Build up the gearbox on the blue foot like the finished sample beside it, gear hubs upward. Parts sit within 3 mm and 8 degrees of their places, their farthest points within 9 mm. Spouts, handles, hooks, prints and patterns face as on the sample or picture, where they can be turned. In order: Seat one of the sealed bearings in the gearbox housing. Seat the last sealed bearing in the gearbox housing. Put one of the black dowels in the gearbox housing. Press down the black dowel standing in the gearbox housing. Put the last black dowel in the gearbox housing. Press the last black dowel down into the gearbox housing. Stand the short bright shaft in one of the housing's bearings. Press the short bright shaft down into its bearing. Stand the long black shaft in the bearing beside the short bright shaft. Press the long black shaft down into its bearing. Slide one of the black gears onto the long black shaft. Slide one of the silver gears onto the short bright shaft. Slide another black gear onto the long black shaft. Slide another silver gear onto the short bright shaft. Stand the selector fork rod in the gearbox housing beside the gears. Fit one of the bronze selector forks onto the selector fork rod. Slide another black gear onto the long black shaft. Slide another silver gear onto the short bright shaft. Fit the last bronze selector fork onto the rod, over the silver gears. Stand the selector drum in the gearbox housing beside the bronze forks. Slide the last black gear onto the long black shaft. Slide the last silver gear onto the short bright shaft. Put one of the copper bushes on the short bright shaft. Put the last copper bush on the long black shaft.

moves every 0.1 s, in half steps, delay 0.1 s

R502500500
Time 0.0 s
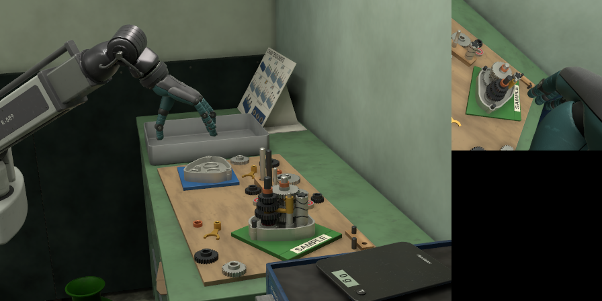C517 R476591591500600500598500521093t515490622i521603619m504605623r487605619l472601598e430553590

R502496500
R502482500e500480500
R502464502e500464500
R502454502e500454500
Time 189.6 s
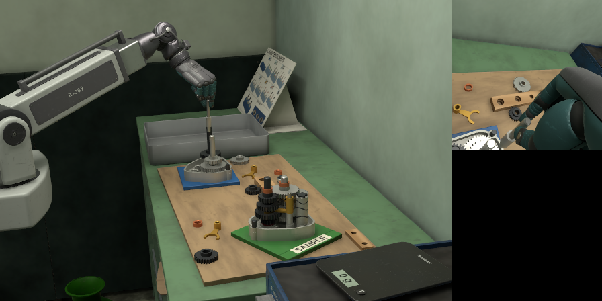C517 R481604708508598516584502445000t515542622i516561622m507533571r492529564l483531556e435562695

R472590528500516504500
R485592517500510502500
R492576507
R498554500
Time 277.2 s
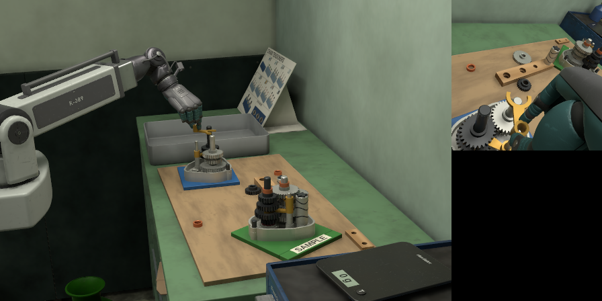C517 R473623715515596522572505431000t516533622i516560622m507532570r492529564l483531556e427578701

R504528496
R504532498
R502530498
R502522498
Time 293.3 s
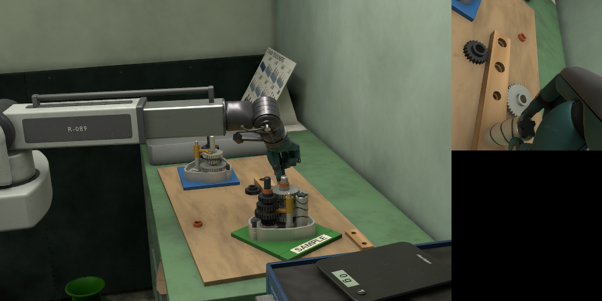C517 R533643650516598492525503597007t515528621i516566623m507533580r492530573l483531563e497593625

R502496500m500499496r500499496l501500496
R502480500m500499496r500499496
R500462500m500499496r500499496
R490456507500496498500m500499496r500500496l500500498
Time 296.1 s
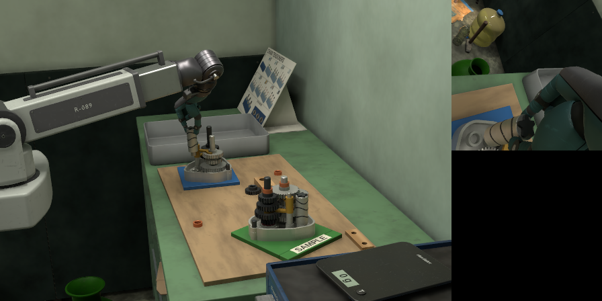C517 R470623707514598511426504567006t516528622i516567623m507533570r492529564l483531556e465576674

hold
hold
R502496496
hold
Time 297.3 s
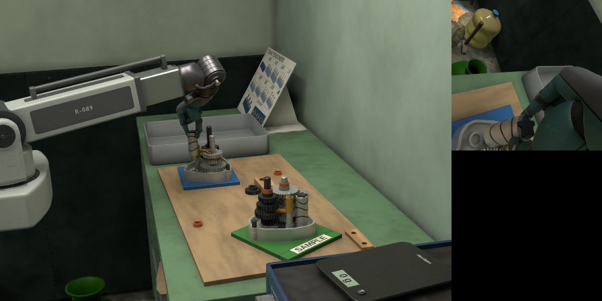C517 R471628708512599512428500569006t516528622i516567623m507533570r492529564l483531556e466579674

R502534498
R502520498
R500504498
hold
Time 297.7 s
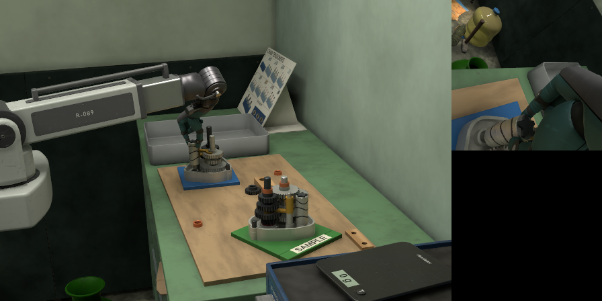C517 R471634708512599512428500569006t516528622i516567623m507533570r492529564l483531556e466585674

hold
R502502496
R500508496
R500510498
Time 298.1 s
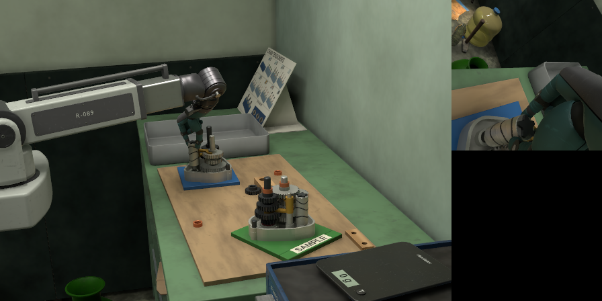C517 R471635708512599512428500569006t516528622i516567623m507533570r492529564l483531556e466586674

R502508498
R502502498
hold
hold
R502502498
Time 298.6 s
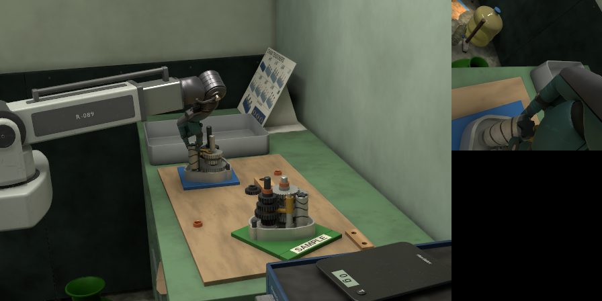C517 R471637708512599512428500569006t516528622i516567623m507533570r492529564l483531556e466588674

R502506498
R502508498
R502508498500500502500
hold
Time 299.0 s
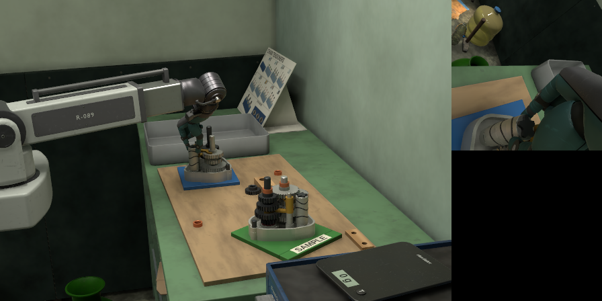C517 R471638708512599512428500569006t516528622i516567623m507533570r492529564l483531556e466589674

hold
hold
R502502498t500508497i501491498r500500499
Rt500499500i501500500r500500499l500500499
Ri500501500r499500500l499500500
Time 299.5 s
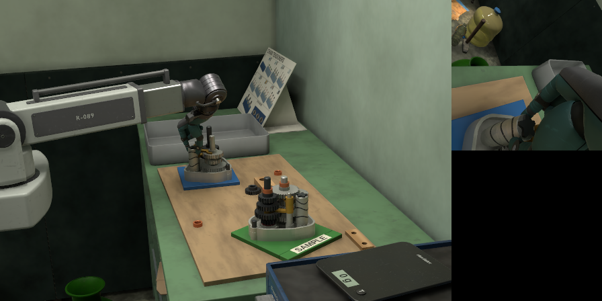C517 R471639707511599512428500569006t515528622i516567623m507533570r492529564l483531556e466590674

Rr499500500l500500501
Rt500499500i499501500r500500501l500500501
Ri500501500r501500500
Rt500498500i500502500
Ri500502500r500500499
R502494498t500498500m500500503r500500502l500500502
R502480498t500498500m500502506r499500503l500499505
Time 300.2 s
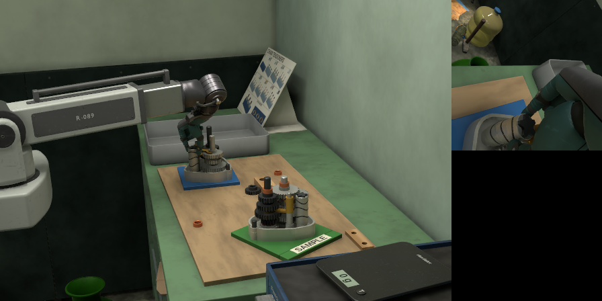C517 R471639707511599512428500569011t515525622i516570623m507533570r493529565l483531556e466590674

R502470500i499501500m500502510r499501509l500501507
R502468500m500501505l500501510
R502474498m499500507
Rm499502507r499502505l500501505
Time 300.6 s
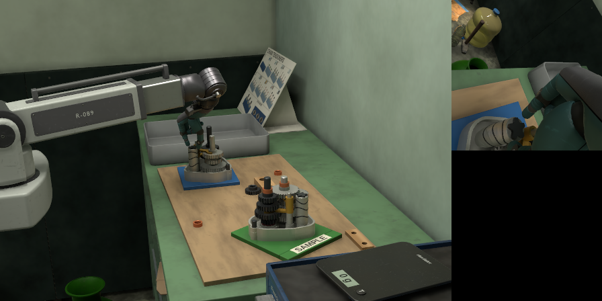C517 R471633708511599512428500569014t515524622i515572623m507534579r492529572l483531563e466585674

Rm499502507r500501503l500502504
Rm500501503r500501503l500501502
Rm500501502l500501502
R502486498502502498500t500496500i500504500l500500502
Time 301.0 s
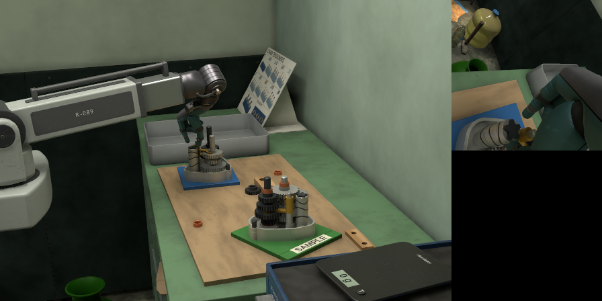C517 R471632707511599512428500569015t515523622i515572623m506535585r492531577l482532569e466584674

R502462496508504493500t500492500i500508500
R504448494509510489500t500489500i500510500
R507446491509520489500t500489500i500510500m500500501
R511460491507530491500t500493500
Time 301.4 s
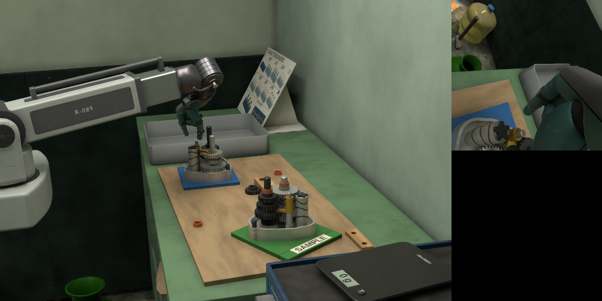C517 R471625707516598515430500572025t515517622i515578623m506536586r492531578l482532570e463579671

R515484491502536498500
R517500491498538502500
R517504491498538502500
R517504491500538502500
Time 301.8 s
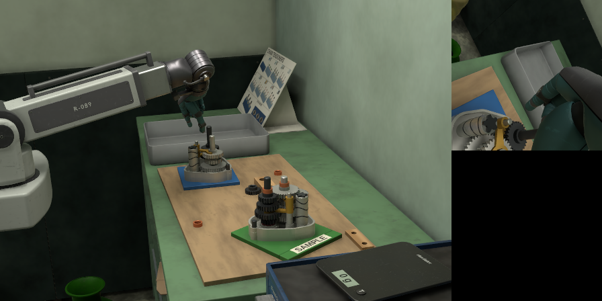C517 R474620705522597512451500587035t515510622i515585623m506536587r492531578l482532570e458575666

R517504491500538502500
R517504491498538502500
R517502491498538502500
R519502491498538502500
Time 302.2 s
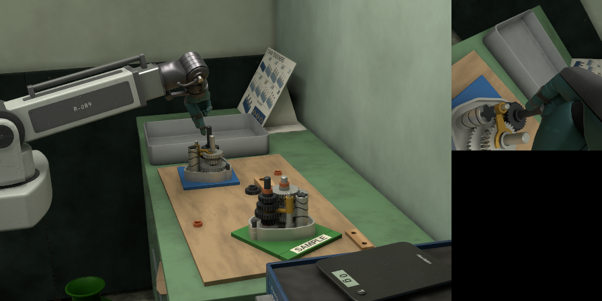C517 R477621703522597505478500598035t515510622i515585623m506536587r492531578l482532570e454576664

R519504491500536502500
R517504491500536502500
R517504491500538502500
R519502491500538502500
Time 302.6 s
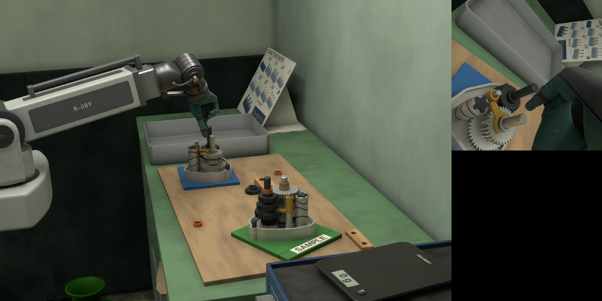C517 R481622701521598498506501600035t515510622i515585623m506536587r492531578l482532570e451576664

R517502491500538502500
R517504491500538502500
R519504491500538502500
R519504489500536502500
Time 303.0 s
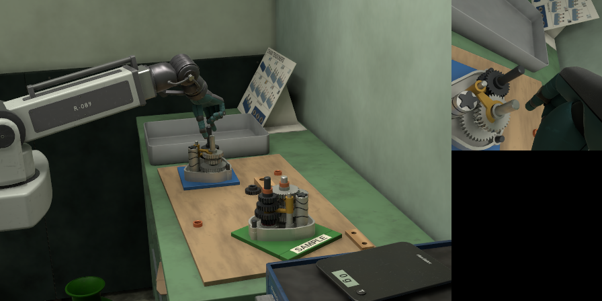C517 R485623699517598493535501594035t515510622i515585623m506536587r492531578l482532570e448577665

R519504489500538502500
R519502491502538502500
R517502491502538504500
R519504489502538504500
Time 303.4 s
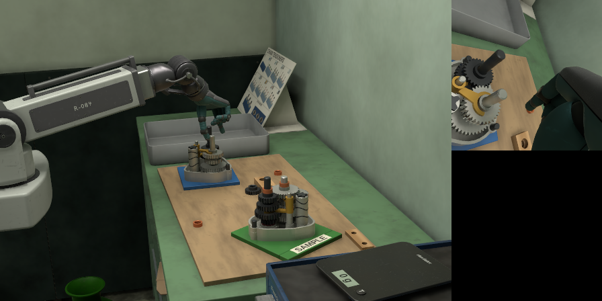C517 R488623697512599489560501580035t515510622i515585623m506536587r492531578l482532570e447577667

R519504489502538502500
R519504489502536502500
R517504489502538502500
R517504489502538502500
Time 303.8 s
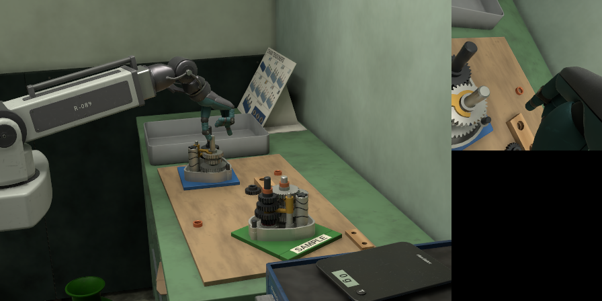C517 R492624695507599489580501560035t515510622i515585623m506536587r492531578l482532570e447578669

R519504489504538502500
R519504489504538502500
R519504489504536502500
R519502489504536502500
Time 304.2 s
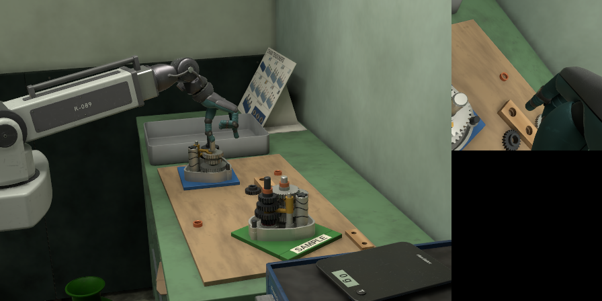C517 R495625693502600490594502534035t515510622i515585623m506536587r492531578l482532570e449578672

R517502489504538502500
R517504489504538502500
R517504489504536500500
R519504489504536500500
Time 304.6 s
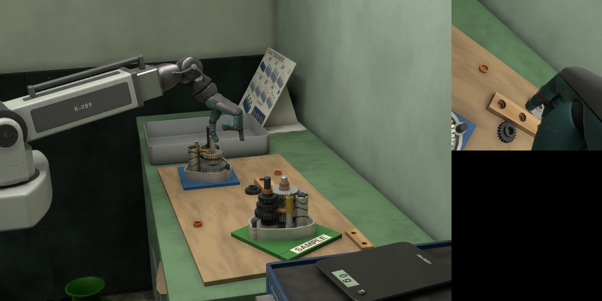C517 R499626691498600494600502506035t515510622i515585623m506536587r492531578l482532570e451579676

R519504487504538500500
R517504487504538500500
R517504489504536500500
R517504489506538500500
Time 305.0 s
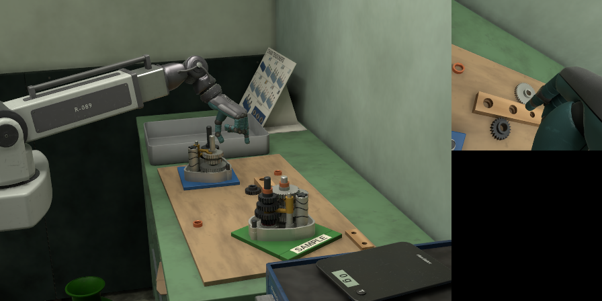C517 R502627689497600498598502478035t515510622i515585623m506536587r492531578l482532570e455579679

R517504487506538498500
R517502487504536498500
R517502489504536498500
R517504489504538498500
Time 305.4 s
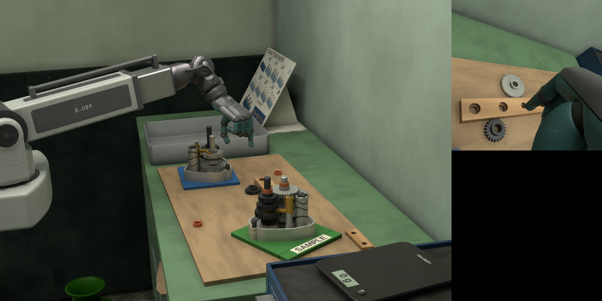C517 R506627687499600503587503452035t515510622i515585623m506536587r492531578l482532570e460580682

R515504489504538498500
R515504489504538498500
R517504489504536496500
R517506487502536496500
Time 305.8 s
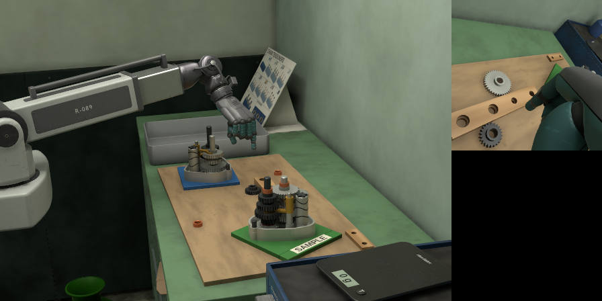C517 R509628685502600507570503429035t515510622i515585623m506536587r492531578l482532570e465580685

R515510487504538496500
R515524489506538494500
R513546489505534492500
R511570491505528488500
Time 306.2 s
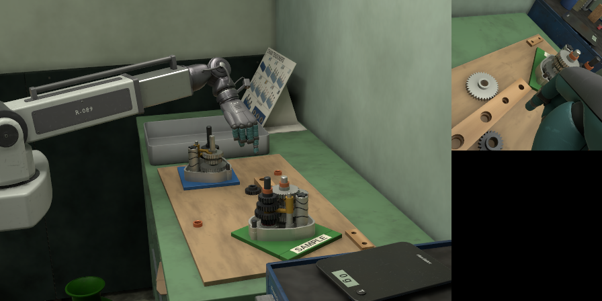C517 R512631682508599508547503412035t515510622i515585623m506536587r492531578l482532570e471583688

R508590493505522486500
R504590496505512488500
R502572496503504492500
R500544496502502494500
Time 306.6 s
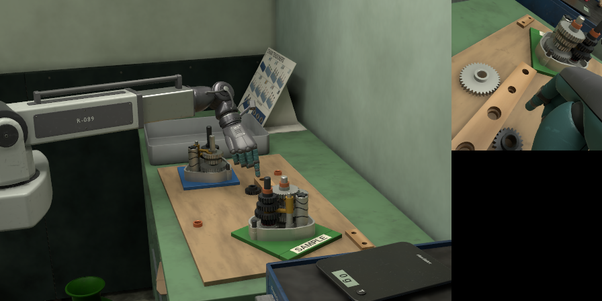C517 R514649681519598510532503405035t515510622i515585623m506536587r492531578l482532570e471599688

R500518498
hold
hold
hold
R500514494
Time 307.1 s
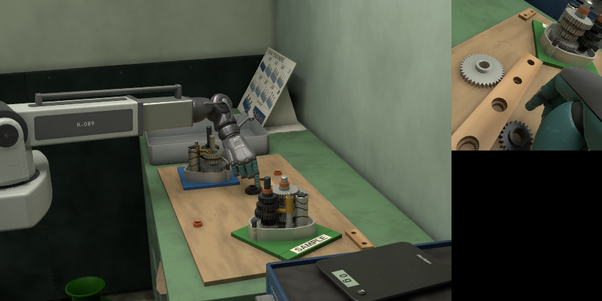C517 R514655681522597510531503405035t515510622i515585623m506536587r492531578l482532570e470604688

R497530490
R497536490
R500532496
R500520498
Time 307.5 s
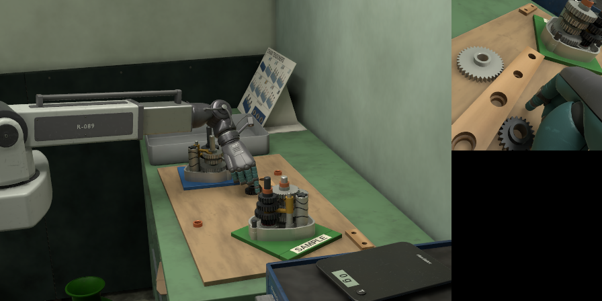C517 R514660680522597510531503405035t515510622i515585623m506536587r492531578l482532570e470609687

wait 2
R504506500
Rt499500500i500498500
Rt499504500i499495500
Rt499507500i499491500
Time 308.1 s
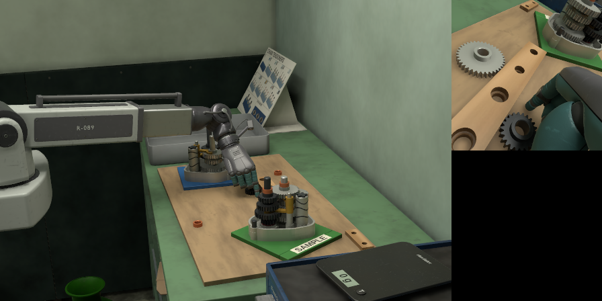C517 R513662680522597511532503405035t516510622i515585623m506536587r492531578l482532570e470610687

Rt500511500i500488500
Ri500485500
Rt500511500
Ri500487500
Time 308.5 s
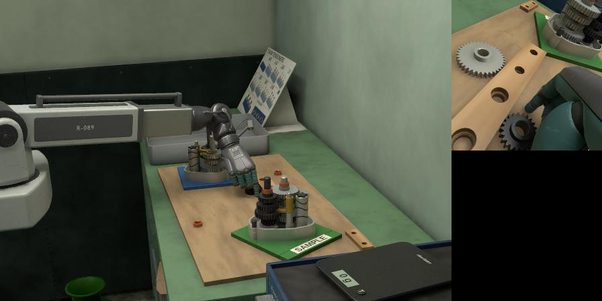C517 R514661680522597511532503405031t516512622i515580623m506536587r492531578l482532570e470610687

Rt499509500i500488500
Rt499509500i500492500
Rt499510500i500497500
Rt499500499i500497500
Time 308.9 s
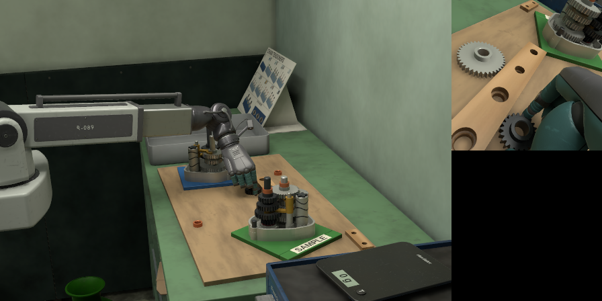C517 R513661680522597511532504405022t516515623i515569623m506536587r492531578l482532570e470610687

Rt500507498i502490498m500500498r500500498l500500499
Rt501515496i503482496m500498496r500499496l501499497
Rt501522495i503479495m500498496l502499496
Rm500498496r500499496l502499496
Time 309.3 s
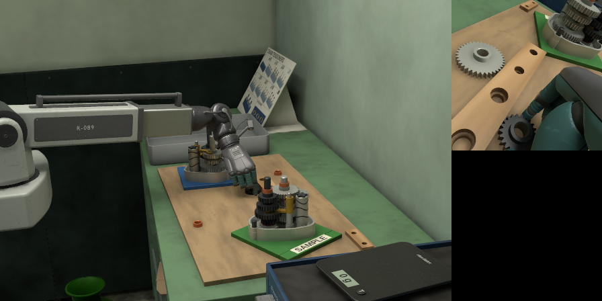C517 R514662679522597511531503405021t516515622i515567623m506536585r492531577l482532569e470610687

Ri503479495m500498496r500499496l502500496
Ri503478495m500498496r500499496l501499496
Rm500499496r500499496l501499496
Rm501499496r500499496l500499496
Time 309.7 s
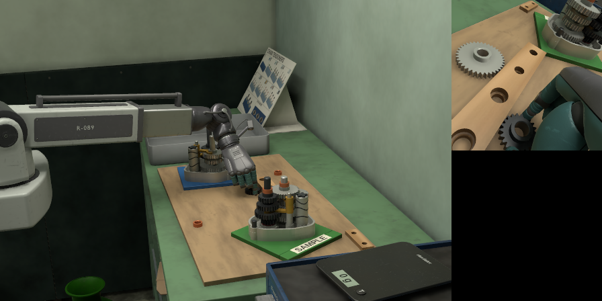C517 R514662680522597510531503405018t516517622i515567623m506533581r492530573l484531564e470610687

R502504500m501499496r500499496
R502486502m500499496r500499496l500500498
R500462502i503480495m500499496r500499496l500501498
R496434504t501514497i502487497m500499496r500500496
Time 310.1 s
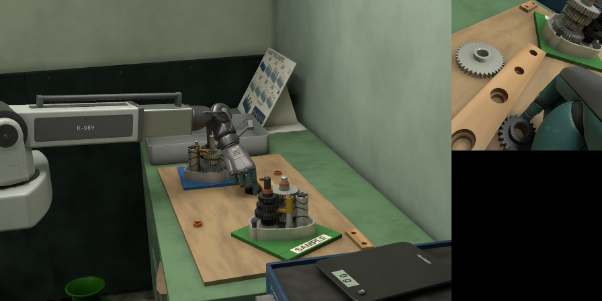C517 R514661680522597511532503405018t516516622i515565623m507532576r492528569l483530559e470609687

R491414511500498500500t501509499i501493499r500500496l500501498
R482410521t501512498i501490498m500500497
R474414532500498500500t501515497i501488498m500501498r500500497
R465422543500496500500t502518496i502486497
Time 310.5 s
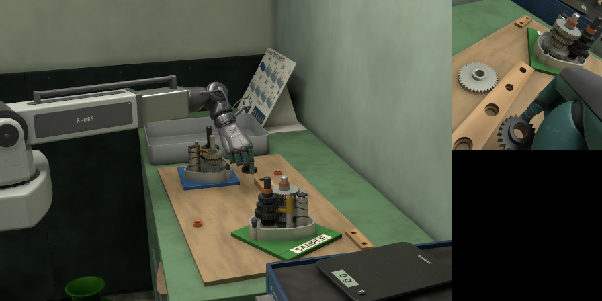C517 R511644683522597511532503405019t516515622i515565623m507531572r492528565l483531557e467595689

R458432549500496500500t502519496i503484496m500501498r500501498
R452444558500494500500t502521495i503481495
R447454564500494502500t502521495i503480495m500500499
R445460568502494502500
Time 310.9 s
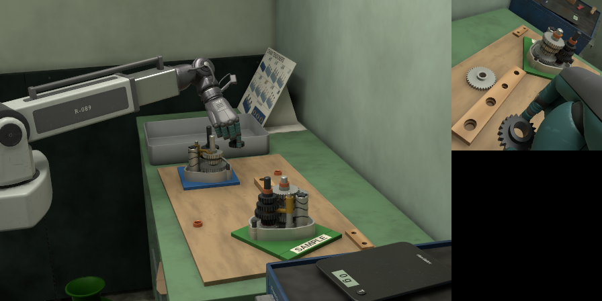C517 R502628694522597511535503407018t516516622i516566623m507533570r492529564l483531556e458582698

R445464568502494500500
R450468562500494500500
R456474553500494502500
R469490538
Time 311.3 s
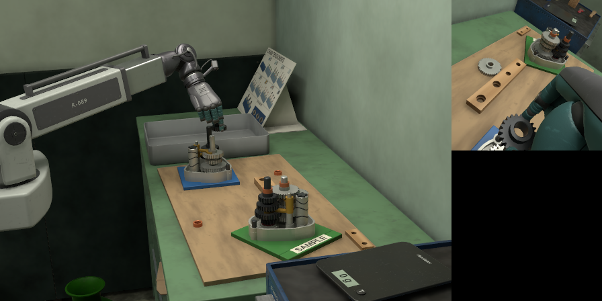C517 R489620709521597512540503408018t516516622i515566623m507532570r492529564l483531556e448576709

R482508523
R493510511
hold
hold
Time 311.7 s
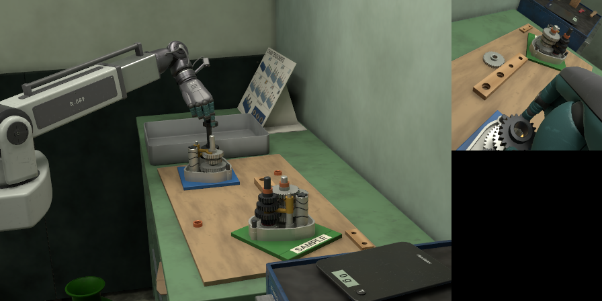C517 R484620715521597512541503409018t516516622i515566623m507532570r492529564l483531556e443575714

hold
R497502516502500498500
R492504533
R494508533502500498500
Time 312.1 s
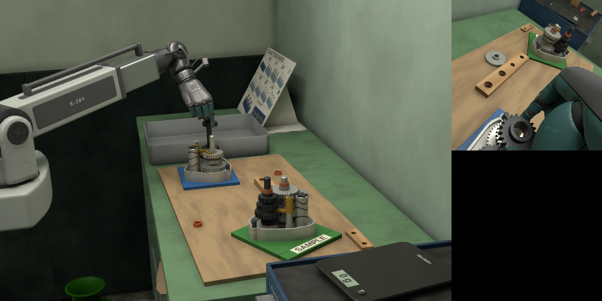C517 R483621718522597513541503409018t516516622i515566623m507532570r492529564l483531556e443575715

R497514520
R499520508
R502522500
R502526498
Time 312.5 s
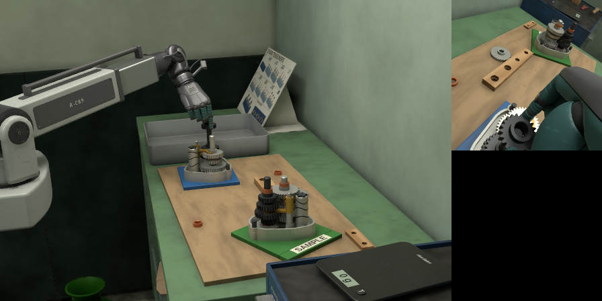C517 R482624722522597514541503409018t516516622i515566623m507532570r492529564l483531556e441578719

R502532498
R502538498
R502542498
R502538498
